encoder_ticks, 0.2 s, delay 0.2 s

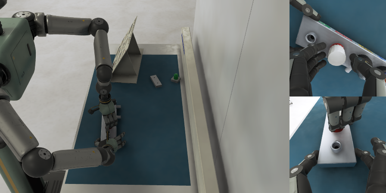R joints 60 44 -103 86 -21 33 125, 466 -58 933, -10 86 -50, 99 12 0, 73, tips 0 -48 145, 23 78 145, 0 42 146, -23 78 145. L joints 84 14 -107 97 -72 -8 114, 455 29 976, -1 1 -100, -51 86 1, 53, tips 0 36 145, 23 -34 147, 0 -35 147, -23 -34 147. Torso joints 908. Base. Camera 687 -1052 2095, -3 75 -66, 100 2 -1
2728,2552,877,3021,1806,2425,3474,73,0,-48,145,23,78,145,0,42,146,-23,78,145,3006,2209,825,3157,1224,1959,3344,53,0,36,145,23,-34,147,0,-35,147,-23,-34,147,908,0,0,2048

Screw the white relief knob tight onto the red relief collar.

2729,2552,877,3021,1806,2425,3473,58,0,-13,138,23,79,145,0,-10,126,-23,79,145,3006,2208,825,3157,1224,1959,3341,30,0,24,145,23,-21,147,0,-22,147,-23,-21,147,908,0,0,2048
